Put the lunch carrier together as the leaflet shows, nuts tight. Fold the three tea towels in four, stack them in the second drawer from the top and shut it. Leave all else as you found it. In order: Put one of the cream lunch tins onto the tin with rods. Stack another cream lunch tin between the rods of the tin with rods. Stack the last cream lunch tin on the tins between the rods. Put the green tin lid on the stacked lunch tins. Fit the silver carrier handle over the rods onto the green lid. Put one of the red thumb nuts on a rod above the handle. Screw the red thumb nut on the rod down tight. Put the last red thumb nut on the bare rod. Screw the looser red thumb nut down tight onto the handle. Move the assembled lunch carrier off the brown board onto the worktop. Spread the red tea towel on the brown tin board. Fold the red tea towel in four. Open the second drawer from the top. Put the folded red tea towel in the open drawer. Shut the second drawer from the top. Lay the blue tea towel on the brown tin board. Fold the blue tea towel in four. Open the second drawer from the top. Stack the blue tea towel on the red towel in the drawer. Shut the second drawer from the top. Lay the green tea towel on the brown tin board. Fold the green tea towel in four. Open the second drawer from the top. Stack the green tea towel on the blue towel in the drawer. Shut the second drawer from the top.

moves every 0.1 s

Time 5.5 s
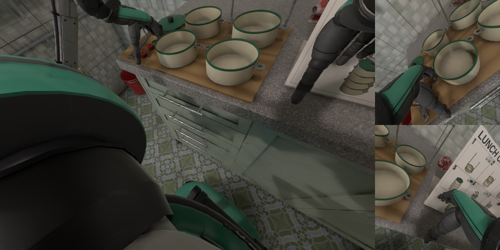C558 R545546302500600500566500575096t515488623i521606624m504606625r487607622l472604602e596505231 L457557363499600500435499424096t515512623i521394624m504394625r487393622l472396602e401567300 E542549

hold
E491493
E467476
E433452
E400429
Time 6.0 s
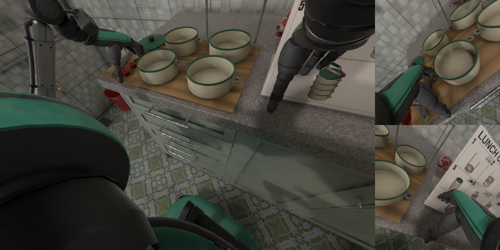C553 R533547307500600500552500585096t515488623i521606624m504606625r487607622l472604602e595507245 L436558352499600500448499415096t515512623i521394624m504394625r487393622l472396602e392568281 E532542

E376412
E366405
E372409
E394424
E428448
